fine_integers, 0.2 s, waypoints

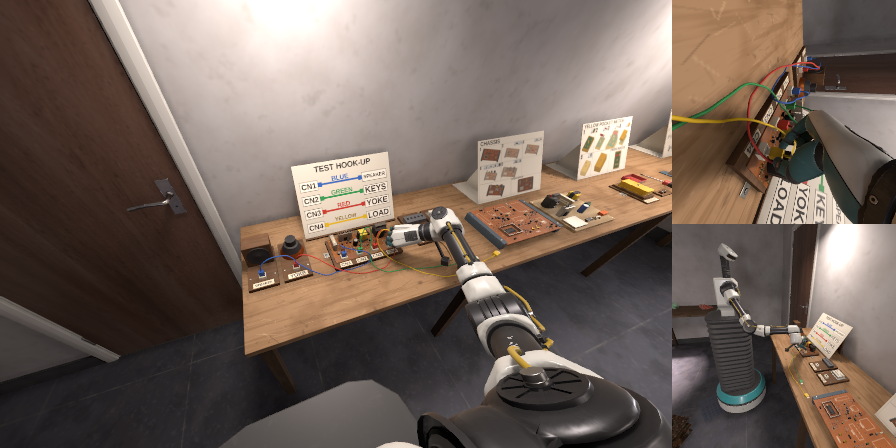R 557 -435 62, 72 -2 -70, 3 100 1, 5, tips 15 33 124, 16 61 125, 6 45 63, -11 43 56, -22 42 51. Base. Head -20 42. Camera 78 -34 694, 69 -25 -68, -34 -94 0
55745,-43516,6177,390,23411,-51,514,1461,3272,12354,1564,6051,12478,647,4522,6265,-1057,4342,5576,-2215,4206,5108,0,0,0,-3476,7340

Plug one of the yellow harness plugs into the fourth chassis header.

55708,-43499,5610,694,23435,100,0,1599,4459,11951,1729,4877,12069,642,4532,6270,-1078,4374,5544,-2144,4120,5074,44,39,-1,-3471,7333
